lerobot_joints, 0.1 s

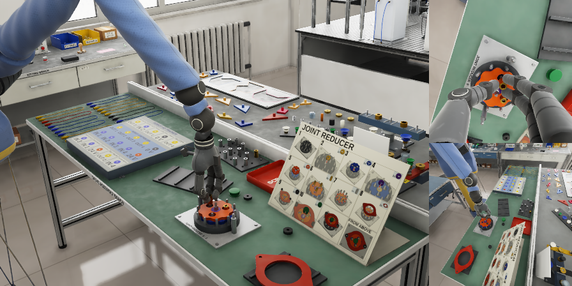R joints 19 129 -85 109 -22 19 99, 140 -912 92, 4 0 -100, 97 -22 4, 4, tips 0 -13 176, 15 14 178, -15 13 177. Torso joints 693. Base. Camera -1157 -1422 905, 85 32 -41, 32 -94 -6
{"j1.pos": 18.8, "j2.pos": 128.7, "j3.pos": -85.0, "j4.pos": 109.0, "j5.pos": -21.5, "j6.pos": 19.1, "j7.pos": 98.6, "grip.pos": 3, "thumb_x.pos": 0.0, "thumb_y.pos": -13.4, "thumb_z.pos": 176.2, "index_x.pos": 15.2, "index_y.pos": 13.5, "index_z.pos": 177.9, "middle_x.pos": -15.2, "middle_y.pos": 12.9, "middle_z.pos": 177.4, "t1.pos": 692.7, "forward.pos": 0.0, "left.pos": 0.0, "turn_left.pos": 0.0}

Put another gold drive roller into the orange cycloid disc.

{"j1.pos": 19.0, "j2.pos": 128.2, "j3.pos": -85.5, "j4.pos": 108.7, "j5.pos": -21.1, "j6.pos": 18.9, "j7.pos": 98.3, "grip.pos": 1, "thumb_x.pos": 0.0, "thumb_y.pos": -12.0, "thumb_z.pos": 175.7, "index_x.pos": 15.2, "index_y.pos": 12.6, "index_z.pos": 176.9, "middle_x.pos": -15.2, "middle_y.pos": 11.9, "middle_z.pos": 177.1, "t1.pos": 692.7, "forward.pos": 0.0, "left.pos": 0.0, "turn_left.pos": 0.0}
